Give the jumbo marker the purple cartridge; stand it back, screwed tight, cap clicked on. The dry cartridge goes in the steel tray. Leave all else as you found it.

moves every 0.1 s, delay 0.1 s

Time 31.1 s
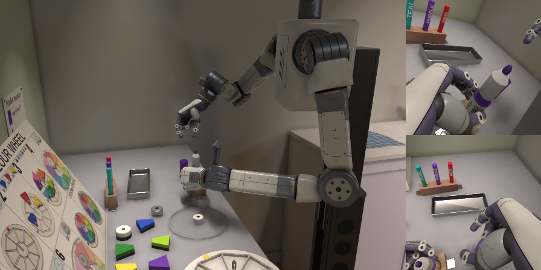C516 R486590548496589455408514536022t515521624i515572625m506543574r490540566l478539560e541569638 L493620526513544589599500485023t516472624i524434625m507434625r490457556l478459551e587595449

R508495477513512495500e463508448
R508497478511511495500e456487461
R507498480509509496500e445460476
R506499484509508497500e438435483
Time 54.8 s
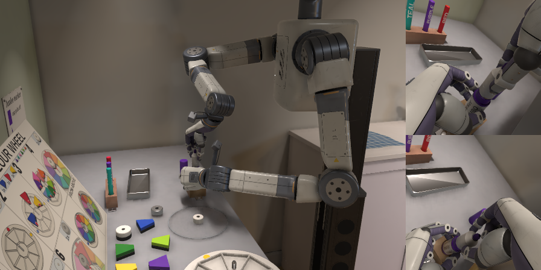C516 R493603526500600500432500573011t515529625i515567626m506544575r490540566l479539559e494527582 L493620526513544589599500485023t515472624i526434625m504434625r490457556l478459551e587595449

R500500500500471500500t501517495i502484495e498483510
R500499500500458500500t501516495m500500497r500500497
R500499501499449500500i502484496m500500497r500500497l501500497e502491539
R500499501499445500500m500500497e505495551
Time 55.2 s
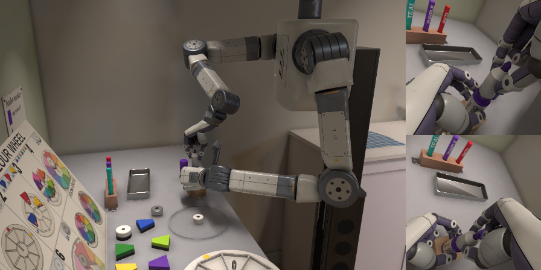C516 R493603526500600500406500533009t516531624i515565625m506544571r490540562l479539556e493521587 L493620526513544589599500485023t516472624i526434625m504434625r490457556l478459551e587595449

R500500502499444500500m500500497r500500497
R499500501500443500500t500515495i503484495m500500497r500501497l500500498e508473543
R500500500500443500500e509466536
R500500499500444500500m500500497r500501498l500501498
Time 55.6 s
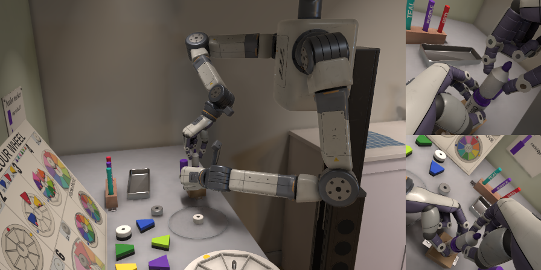C516 R493603527500600501411501455009t515531624i515565625m507544567r490540559l479539553e495515606 L493620526513544589599500485023t516472624i526434625m504434625r490457556l478459551e587595449

R500500500499443499500 Lt504460480i495521492m501520491
R499500500499443499500m500500497r500501498
R499500500499446499500
R498499499499457500500t502516495m500501498r499501499l500501499
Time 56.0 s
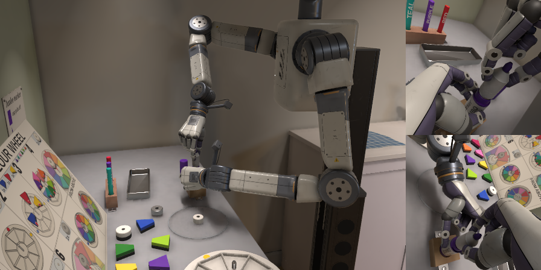C516 R493603527500600501472501404009t515530624i516565625m507544564r490541557l479540552e498499610 L493620526513544589599500485023t515472624i524434625m505434625r490457556l478459551e587595449

R499499499499469499500e499481473
R500499500500475499500
R501500502501477499500r500502499l500501500e498500489
R501499500500472500500e497508494
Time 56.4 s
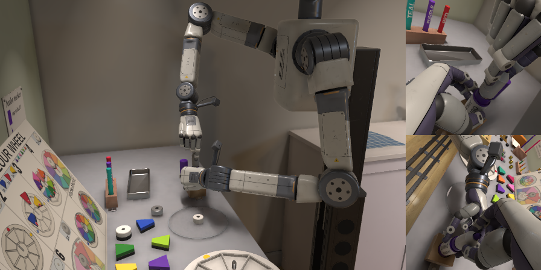C516 R493602527500600500517500402010t515530624i516565625m507545563r490542556l478541551e497488597 L493620526513544589599500485023t515472624i524434625m505434625r490457556l478459551e587595449

R501499499499459500500e494519495
R501499499500449499500e492529495
R500499500500445499500e491539493
R500499501500443500500e492544490
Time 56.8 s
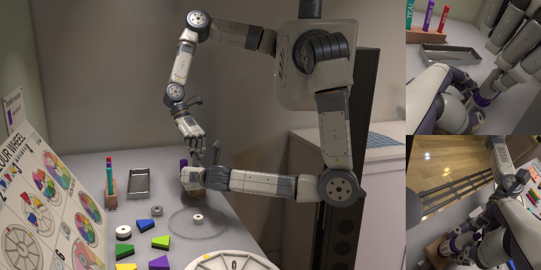C516 R493602526500600500571500429010t515530624i516565625m507545563r490543556l478542551e495495595 L493620526513544589599500485023t515472624i524434625m505434625r490457556l478459551e587595449

R501499501500443500500e494545485
R501499501501443500500e496542479 Le498500500
R500499500501443500500
R500498500501443500500
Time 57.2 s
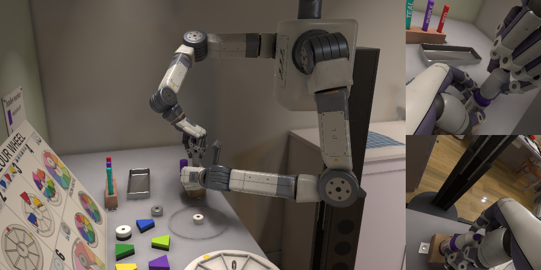C516 R493602527500600500600500503010t515530624i516565625m507545563r490543556l478542551e493513590 L493620526513544589599500485023t515472624i524434625m505434625r490457556l478459551e587595449

R501498499500443500500e501509468
R502498500500443500500e502521482
R502498501500443500500e503530493
R500497501501447501500e504530498
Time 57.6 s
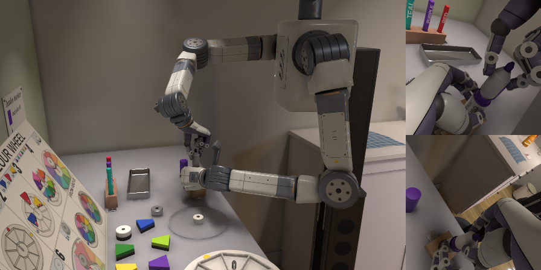C516 R493602527500600499566500575010t515530624i516565625m507545563r490543556l478542551e493519578 L493620526513544589599500485023t515472624i524434625m505433625r490457556l478459551e587595449

R500498500501456501500e503522500
R501498499500468501500e502513502
R501498500500483500500
hold
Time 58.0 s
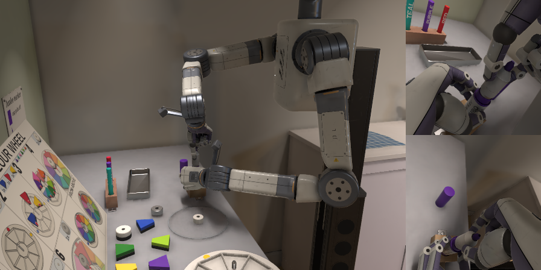C516 R493602527500600499515501599010t516530624i516565625m507545563r490543556l478542551e494529577 L493620526513544589599500485023t516472624i524434625m505434625r490457556l478459551e587595449

hold
hold
R500498499500501500500t500514496i501487496
R501498499500502500500t500506499i500494499
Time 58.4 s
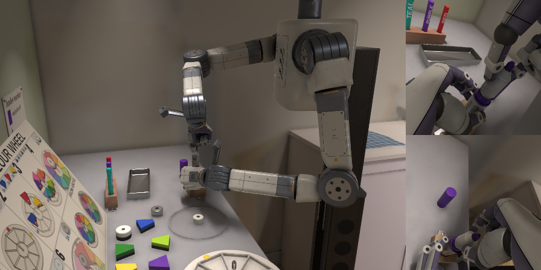C516 R493602527500600500514500599010t516530624i516565625m507545563r490543556l478542551e494529577 L493620526513544589599500485023t516472624i524434625m505434625r490457556l478459551e587595449

R501498500500504500500t500499500i500501500
R500499501500508500500t500498500i501503500
R500500501500517500500t501496500i501505500e499496500
R500500500500528500500e498489499
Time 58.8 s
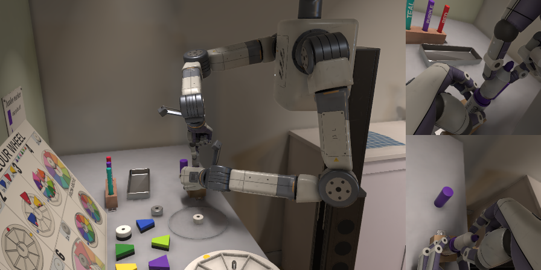C516 R493601527500600500523500597014t515527625i516567625m507545563r490543556l478542551e494529577 L493620526513544589599500485023t515472624i524434625m505434625r490457556l478459551e587595449

R500500500500539500500i500502500e498492503
R500501499500548500500
R499501500499553500500t500499500m500500501r500499501l500500501
R499501501499553500500
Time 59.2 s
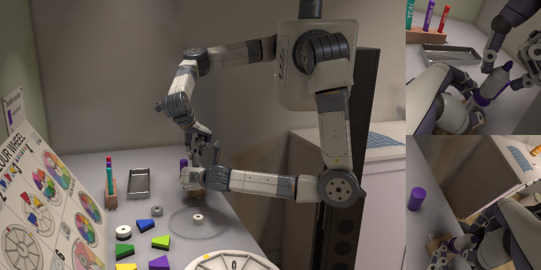C516 R493602527500600500573500568018t516524625i516570625m507545563r490543556l478542551e494527579 L493620526513544589599500485023t515472624i524434625m505434625r490457556l478459551e587595449

R500501501500553500500t499499500m500499504r500499502l500499501
R500501501500553500500i499500500m500499507r500499504l501498504e506514540
R500501500499553500500i499501500m500499507l501499503
R500501501499554500500m500500506r500499506l501498504
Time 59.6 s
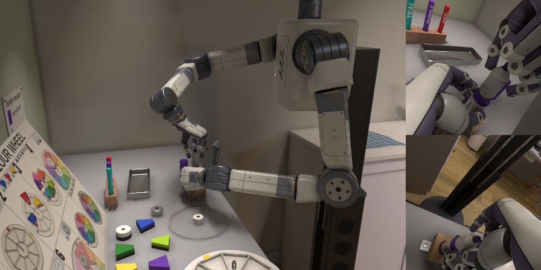C516 R493602527499600501600501498018t515524625i515570625m507544568r490542559l478540554e495533593 L493620526513544589599500485023t515472624i524434625m505434625r490457556l478459551e587595449

R500501501499553500500m500500502r500499505l501498503
R500501501499552500500m500500502r500499505l501499503
R501500500499544500500m500500502r500500502l500500502 Lt503460480i497522491
R501500500500535500500r500500501
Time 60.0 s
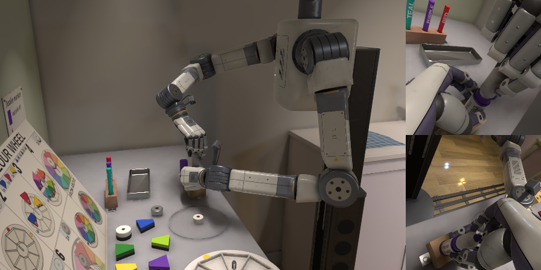C516 R493602527500600500572500431019t515523625i515571625m507543572r490540565l479539558e500535613 L493620526513544589599500485023t515472624i524434625m505434625r490457556l478459551e587595449

R500500499500519500500r500500501l500500501
R500500499499507500500
hold
R500501501500500500500
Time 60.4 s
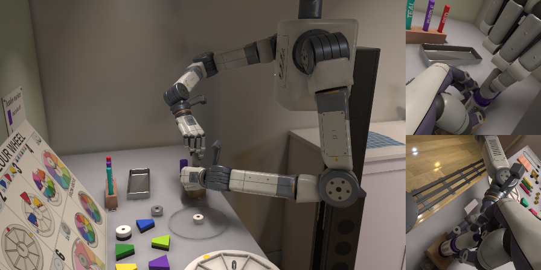C516 R493602527500600500553500415019t515523625i515571625m507543574r490540566l479539559e503534620 L493620526513544589599500485023t515472624i525434625m505434625r490457556l478459551e587595449

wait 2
R499500500
Rt500506500i500495500
R499500498
R500500498500499500500i500495500
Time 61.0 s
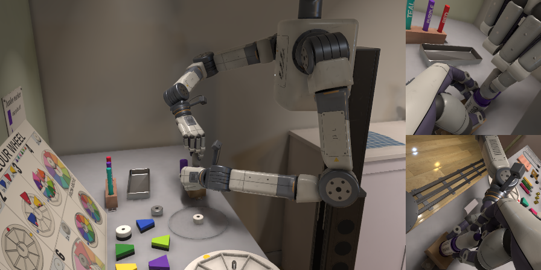C516 R493602527500600500553500415017t515524625i515570625m507543574r490540566l479539559e503534620 L493620526513544589599500485023t515472624i525434625m505434625r490457556l478459551e587595449

R500501498500498500500t500505500i500495500
R500501499500498500500t500501500i500499500
R500500500500496500500t500507498i501493498r500500499
R500500500500492500500t501514496i502487496m500500497r500500497l501501498
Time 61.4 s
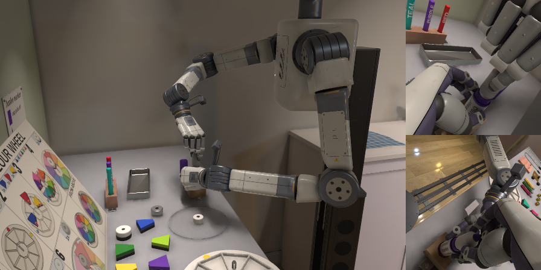C516 R493602526500600500555500416011t515528625i515566626m507543574r490540566l479539559e503535619 L493620526513544589599500485023t515472624i525434625m505434625r490457556l478459551e587595449

R500500500500483500500t501518494i503483495
R500500500500473500500m500500497r500500497l501500497
R500500500500461500500i502483495m500500497r500500497l500500498
R500500499500452500500m500500497r500500497l500500498
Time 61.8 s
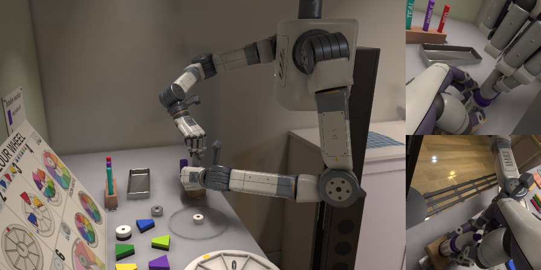C516 R493602527500600500573500431009t515530624i516565625m507543571r490540563l479539557e501535614 L493620526513544589599500485023t515472624i525435625m505434625r490457556l478459551e587595449

R499499499501447500500m500500497r500500497l500500498
R499499500501446500500
R500499500501446500500t502518495i503484495m500500497r500501497l500501498
R500499500500447500500 Lt504460480i495523491
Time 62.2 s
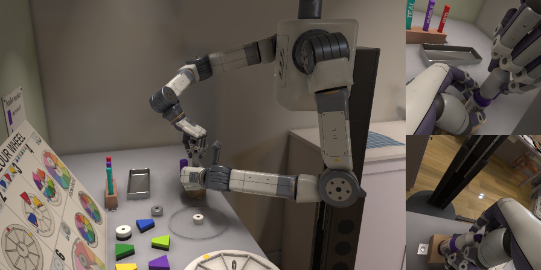C516 R493602527500600500600500496009t515530624i515565625m507544567r490540560l479539554e496534596 L493620526513544589599500485023t515472624i525435625m505434625r490457556l478459551e587595449

R500498501500447501500
R500498501501447501500m500501498r499501498l500501498
R500498500501447501500
R500498500500448500500e500494484
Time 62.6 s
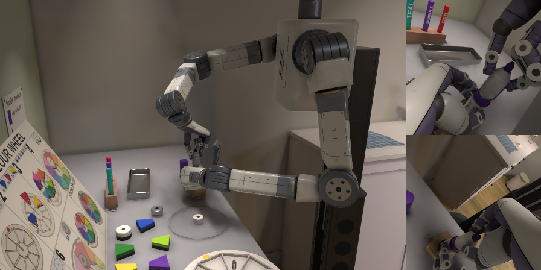C516 R493602527500600499575500566009t516530625i516564625m507544565r490541558l478541552e494531582 L493620526513544589599500485023t515472624i522434625m505434625r490457556l478459551e587595449

R500499500500455500500m500501499r500501499l500501499e500498491
R500500501500466500500e500501496
R499500501501480500500
hold
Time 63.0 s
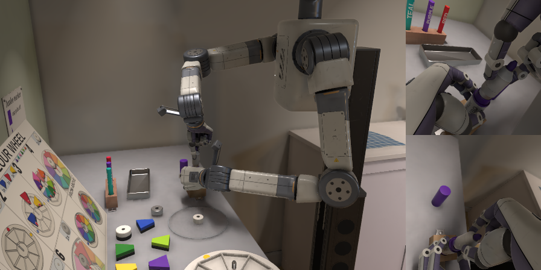C516 R493601527500600499520500598010t516530625i516565625m507545563r490542556l478542551e494529577 L493620526513544589599501485023t515472624i522434625m505434625r490457556l478459551e587595449

R500500499500499500500
hold
hold
R500495500 Lt502478493i499512496m501511496
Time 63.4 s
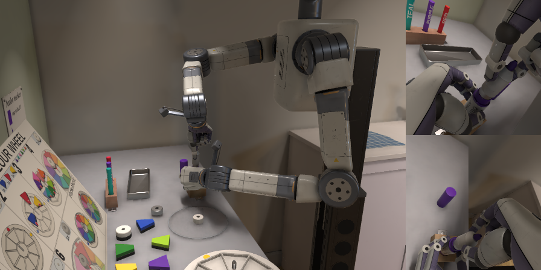C516 R493601527500600500513500599010t516530625i516565625m507545563r490543556l478542551e494528577 L493620526513544589599501485023t515472624i522434625m505434625r490457556l478459551e587595449

R500489500 Lt501500500i500501500m500501500
R500481500e498486501 Lt500502500i500498500m500498500
R499476502500501500500e497476501 Lt500503500i499496500m499496500
R497477507500507500500e497471506 Lt499510500i500489500m500489500r500501502l500501501
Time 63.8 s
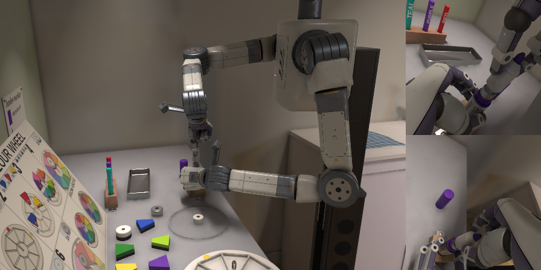C516 R493597527500600500514500599010t516530625i516565625m507545563r490543556l478542551e494526577 L493620526513544589599500485027t515475624i523433625m505433625r490457556l478459551e587595449

R496481512500512500500e497472510 Lt500515500i501485500m501485500r500502504l500501504e501502501
R494487516500517500500e497475513 Lt500510500i501491500m501491500r500501503l500501503
R493492518500518500500e499482513 Lt500504500i501498500m501497500r500501507l501502503
R493495518500519500500e500489517 Lt500499500l501501504
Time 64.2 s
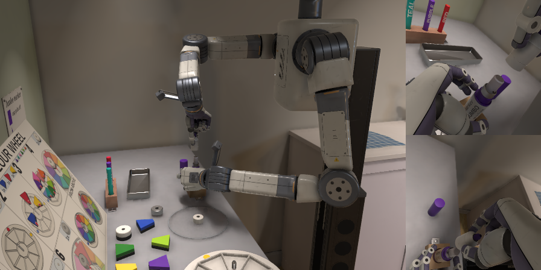C516 R492589531500600500528500596010t516530625i516565625m507545563r490543556l478542551e493514581 L493621526513544589599500485053t515487624i523419625m506419625r490459560l478460554e587595449

R494497517500520500500 Lr500501505l501501504
R495498516500520499500 Lm500501500r500500502l500499503
R494498515500519499500 Ll500500502
R494499515500519500500
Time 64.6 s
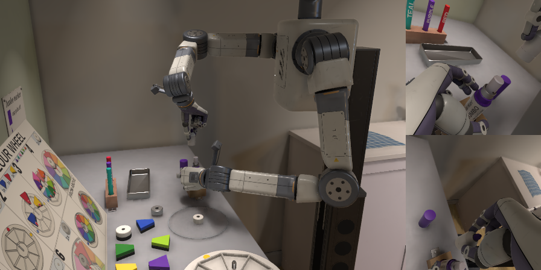C516 R489587538500600500554500584010t516530625i516565625m507545563r490543556l478542551e493512588 L493620526513544589599500485051t515486624i523421625m506420625r490460566l478461559e587595449

R495499515500519500500
R495499515500519500500
R495499514500519500500
R495499513500519500500
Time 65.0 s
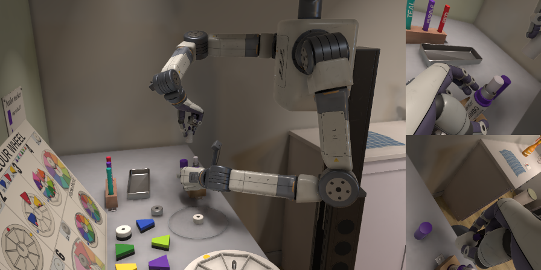C516 R487587544500600500575500566010t516530625i516565625m507545563r490543556l478542551e493513597 L493620526513544589599500485051t515486624i523421625m506420625r490459566l478461560e587595449

R495499513500519500500
R495499513500519500500
R495499514500519500500
R496499513500519500500
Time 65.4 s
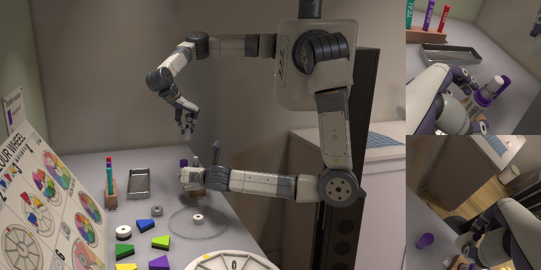C516 R485586550500600500590500543010t516530625i516565625m507545563r490543556l478542551e495513605 L493620526513544589599500485051t515486624i523421625m506420625r490459566l478461560e587595449

R496499513500519500500
R495499513500520500500
R495499513500520500500
R496499513500519500500
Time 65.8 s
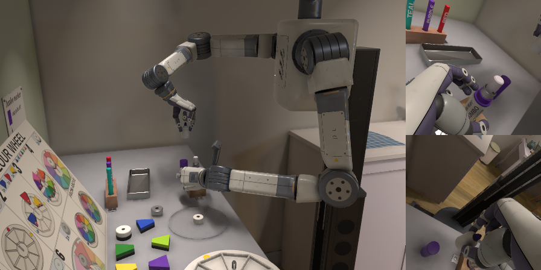C516 R483586555500600500599500516010t516530625i516565625m507545563r490543556l478542551e497514613 L493620526513544589599500485051t515486624i523421625m506420625r490459566l478461560e587595449

R496499513500519500500
R495499512500519500500
R495499513500519500500
R495499513500519500500
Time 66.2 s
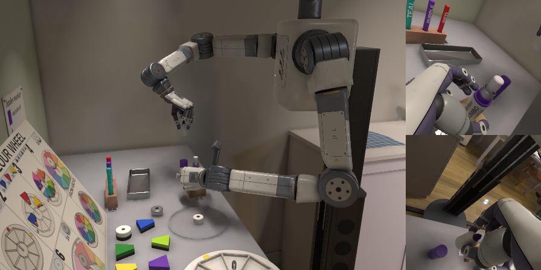C516 R481585561500600500599500489010t516530625i516565625m507545563r490543556l478542551e501514621 L493620526513544589599500485051t515486624i523421625m506420625r490459566l478461560e587595449

R496499514500519500500
R496499514500519500500
R495499513499519500500
R495498513499519500500
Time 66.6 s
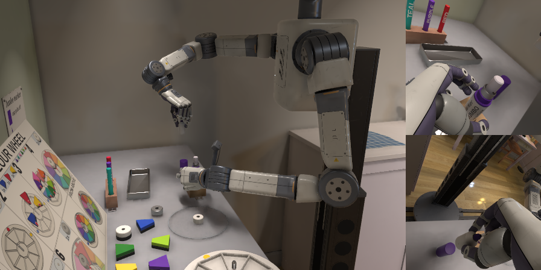C516 R479585566500600500592500462010t516530625i516565625m507545563r490543556l478542551e505514630 L493620526513544589599500485051t515486624i523421625m506420625r490459566l478461560e587595449

R495498514500519500500 L500499500
R495499515500519500500 L500496498
R495499515500519500500 L499491495
R495499515500519500500 L499484490
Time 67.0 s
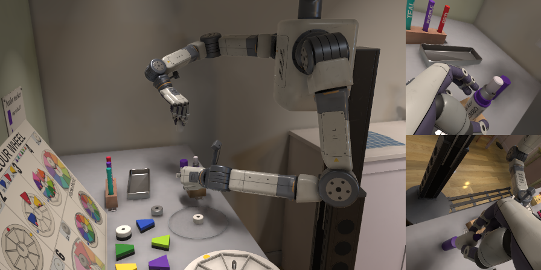C516 R477584572500600500578500438010t516530625i516565625m507545563r490543556l478542551e511515638 L493620526513544589599500485051t515486624i523421625m506420625r490459566l478461560e587595449

R494498515500519500500 L498478487
R494498516500519501500 L498475486
R494498517500519501500 L498476486
R494499518500518500500 L498480489
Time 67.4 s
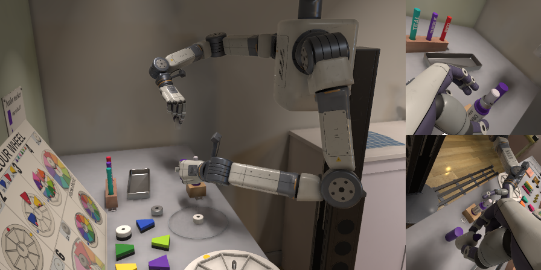C516 R475584578500600500558500419010t516530625i516565625m507545563r490543556l478542551e517514645 L492611521513544589599500485051t515486624i523421625m506420625r490459566l478461560e587594445

R494499517500517500500t503517494 L499487493
R496499513500513500500 L499494497
R497499508500508500500
R498500503500503500500
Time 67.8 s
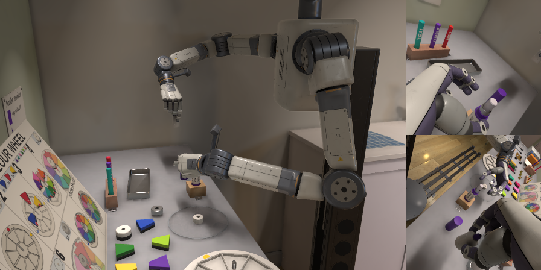C516 R472583585500600500537500407010t517530624i516565625m507545563r490543556l478542551e524514651 L492605518513544589599500485051t515486624i523421625m506420625r490459566l478461560e586593442

R499500501
hold
hold
hold
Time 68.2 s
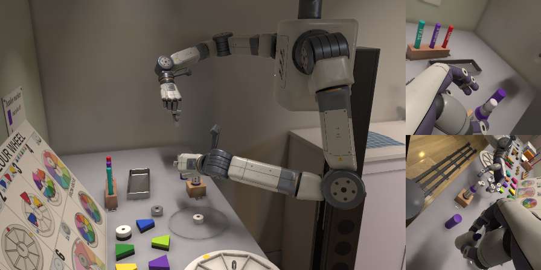C516 R472583586500600500535500406010t517530624i516565625m507545563r490543556l478542551e524514651 L492605517513544589599500485051t515486624i523421625m506420625r490459566l478461560e586593442

Lt500503501i499496501m500505498
Lt500511501i497487501m499518489
Lt500519500i494480500m499530471
Lt500522499i494480498m500529458
Lt501516498i495487497m501515465
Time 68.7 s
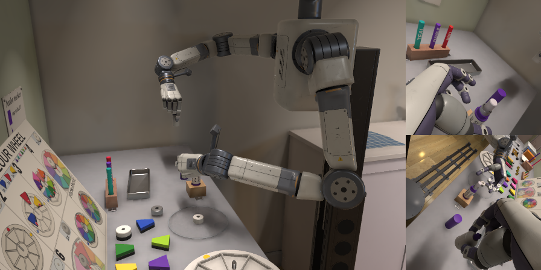C516 R472583586500600500535500406010t517530624i516565625m507545563r490543556l478542551e524514651 L492605518513544589599500485061t515500625i519403626m505446604r490459566l478461560e586593442

Lm501506479
Lt500502499m501501492
Lm500501496
Lt499495501i499505501
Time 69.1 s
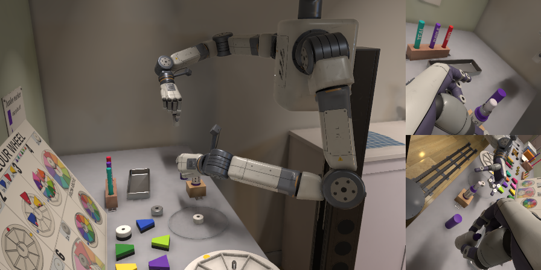C516 R472583586500600500535500406010t517530624i516565625m507545563r490543556l478542551e524514651 L492605518513544589599500485071t515512623i516395624m506456575r490459566l478461560e586593442

Rt501517495 L500500503t500483501i500512501
L501500506i500512501
L501499508t500487500i500508499
L502500508t500487500i500509499
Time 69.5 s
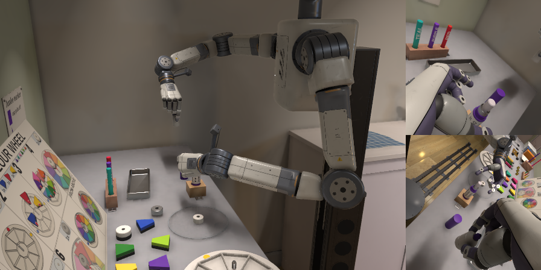C516 R472583586500600500535500406010t517530624i516565625m507545563r490543556l478542551e524514651 L492605519513544589599500485049t515496624i515408626m506456574r490459566l478461560e586593442

L501500508t500486500i500511500
L501500508t500486500i500513500
L501500509t500490500i500512500
L502500509t500492500i500512500
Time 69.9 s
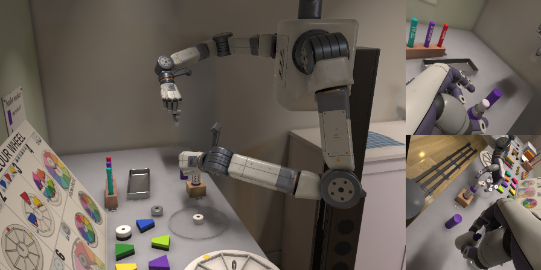C516 R472583586500600500535500406010t516530624i516565625m507545563r490543556l478542551e524514651 L492605522513544589599500485027t515481624i515422625m506456574r490459566l478461560e586594444

L501500508t500499500i500504500
L501500507t502484496i502518496m500500498r500500498l501500498
Lt500499499i500504499m500500501r500501500l501500500
Lt501484496i502517495m500500499r500500499l501500499
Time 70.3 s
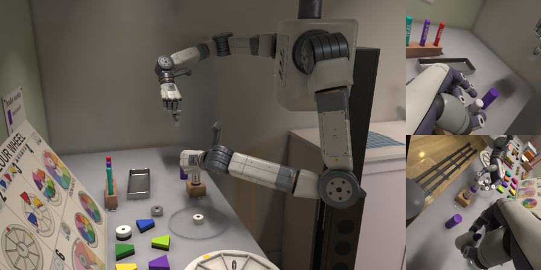C516 R472583586500600500535500406010t516530624i516565625m507545563r490543556l478542551e524514651 L493605526513544589599500485009t516470623i516436624m506457573r490460565l479461559e586594447

Lt499505502i498495502m500500501r500500501l500500501
Lt501492498i501507498m500500499r500500499l500500499
Lt501488496i501511496m500500497r500500497l500500497
Lt501487496i502513496l501500497
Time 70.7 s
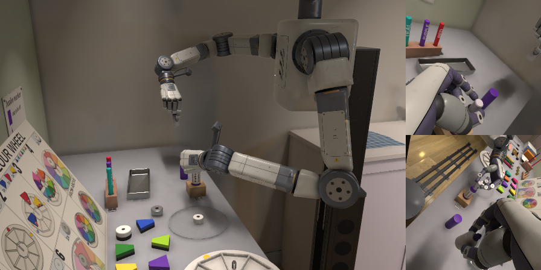C516 R472583586500600500535500406010t516530624i516565625m507545563r490543556l478542551e524514651 L493605526513544589599500485004t516467623i516440623m506457573r490460565l479461558e586594447

Lt500490498i501510498m500500497r500500497
L500497500m500500497r500500497l501499498
L500492500t501489498i501511497m500500497l501499498
L500484500t502488497i502512496m500500497r500500497l500500498
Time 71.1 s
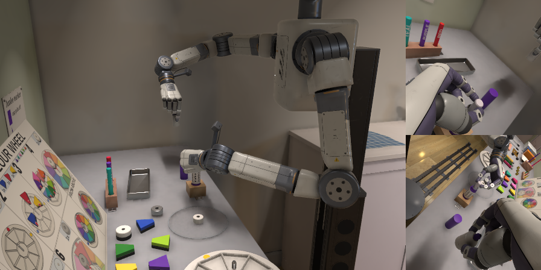C516 R472583586500600500535500406010t516530624i516565625m507545563r490543556l478542551e524514651 L493605526513544589599500485003t515466623i516440624m506456569r490460561l479461555e586594447

L500473500i502513496m500500497r500499497l500500498
L500465500e494501503
L500462500t501487496m500500497r500499498l500499498
L500461501
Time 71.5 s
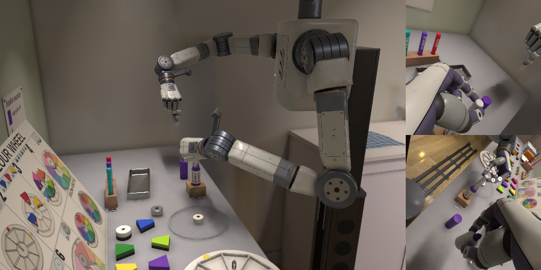C516 R472583586500600500535500406010t516530624i516565625m507545563r490543556l478542551e524514651 L493593526513544589599500485003t516466624i516441625m506456565r490459558l479460553e584594447

L500460500
L495466502498499500500m500499499r499499499l500499499
L486479506494498500500
L476496510489497500500
